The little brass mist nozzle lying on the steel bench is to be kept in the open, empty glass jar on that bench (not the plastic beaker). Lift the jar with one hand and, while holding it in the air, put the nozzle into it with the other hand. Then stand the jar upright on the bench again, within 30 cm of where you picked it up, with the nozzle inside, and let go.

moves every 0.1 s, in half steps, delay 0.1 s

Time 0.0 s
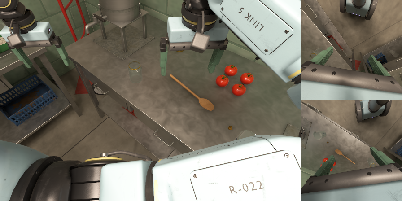C554 R524575329500600501400500493110e558542266 L418593356501600500400501493110e349551328

hold
R500504500 L500504500
R500516500e500516500 L500516500e500516500
R500532500e500532500 L500532500e500532500
R500544500e500544500 L500544500e500544500
R500552500e502550501 L500552500e499548502
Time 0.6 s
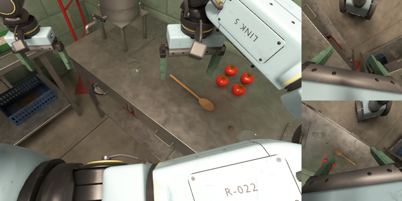C554 R524580329500600501400500493110e558546266 L418598355501600500400501493110e349554328

R500552500e502550501 L500552500e499548502
R500544500e500544500 L500544500e500544500
R500540500e500542500 L500540500e500542500
R500540500e500540500 L500540500e500540500
R500542500e500540500 L500542500e500540500
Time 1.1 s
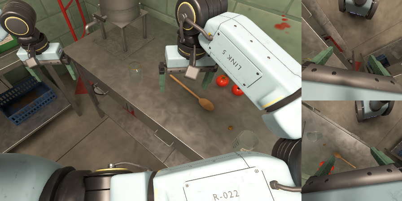C554 R524593329500600501400500493110e558558266 L418611355501600500400501493110e349567328

R500540500e500540500 L500540500e500540500
R500538500e500538500 L500538500e500540500
R500530500e497532501 L500530500e501534498
R500516500e496520500 L500516500e501522498
hold
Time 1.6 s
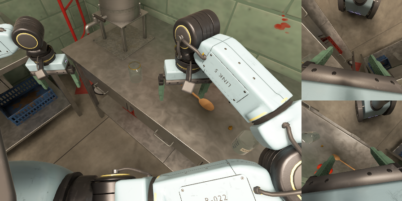C554 R524603329500600501400500493110e558569266 L418621356501600500400501493110e349577328

L500500500
hold
hold
R502504501
R512512503500504500500
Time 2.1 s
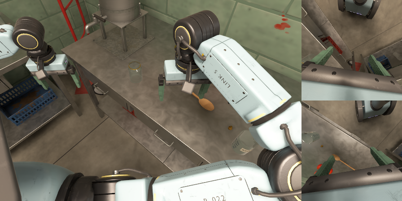C554 R524603329500600501400500493110e558570266 L418621356501600500400501493110e349578328

R526522505497508501491
R546540506496514502500e512536496
R563554510494520501482e510526485
R574562510494524501500e502504478
R579564510494524501474e502502482
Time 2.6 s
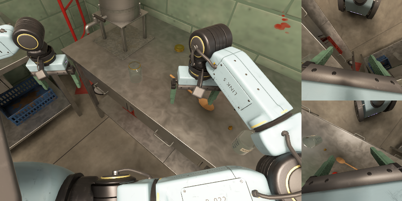C554 R535613331499600497400499505106e560576265 L418621355501600500400501493110e349578328

R579568510494524501500e504514493
R578568512493524500490
R581568512493526500500
R581568512494526501491
R579568510494524501500
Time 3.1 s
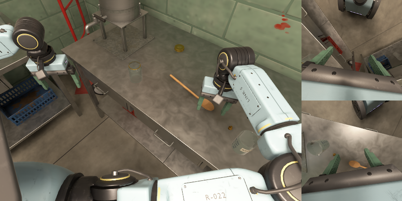C554 R557631334495600492404498529068e561580264 L418621356501600500400501493110e349578328

R580566513494524498491
R578566515494524498500
R578564515496524500492
R575560513496524500500e495626544
R566558512494522501495e485606550
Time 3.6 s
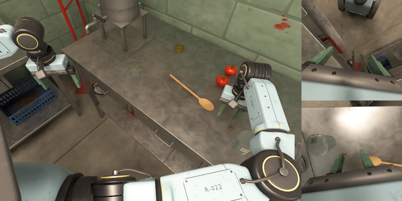C554 R578648337492599488413499549049e563597271 L418621356501600500400501493110e349578328

R546542513496516500500e485554542
R531526508497510498500e490520530
R518512505e495506516
R511508502500502500500
hold
